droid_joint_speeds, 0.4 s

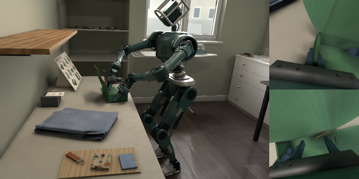R joints 69 26 -95 88 53 -53 74, 541 -45 45, 40 25 -88, 3 -97 -26, 65. L joints 62 30 -98 99 18 -70 92, 516 98 26, 65 3 -76, 3 -100 -1, 9. Torso joints 378. Base. Camera 856 1467 600, -32 -89 -33, -95 32 4

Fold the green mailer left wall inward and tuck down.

[0.17, 0.19, 0.07, 0.38, 0.37, -0.37, -0.07, 0.87, 0.00, 0.00, 0.00, 0.00, 0.00, 0.00, 0.00, 0.96, 0.000, 0.000, 0.000, 0.000]
